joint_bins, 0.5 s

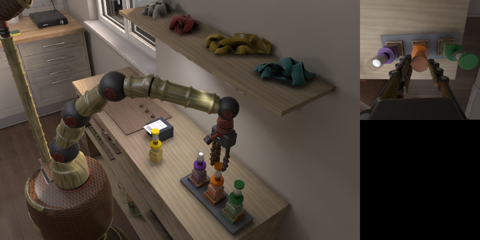R joints 47 25 14 62 0 79 -47, 505 -499 238, 1 0 -100, -1 -100 0, 39. Torso joints 126. Base. Camera -174 -1080 1112, 50 63 -60, 79 -61 2

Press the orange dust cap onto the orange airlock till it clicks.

128 128 130 131 128 123 128 54 128 128 128 128
